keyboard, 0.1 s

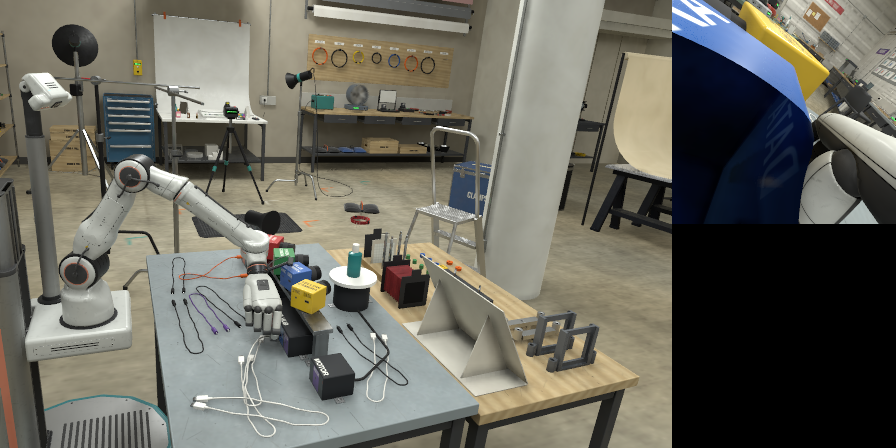R -137 809 1323, 4 99 -13, 32 -14 -94, 1, tips 24 51 153, 26 81 157, 9 64 90, -15 61 80, -32 60 72. Base. Camera 836, 2 31 95, 100 -8 0

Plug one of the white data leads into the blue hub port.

> d2 w1 x1
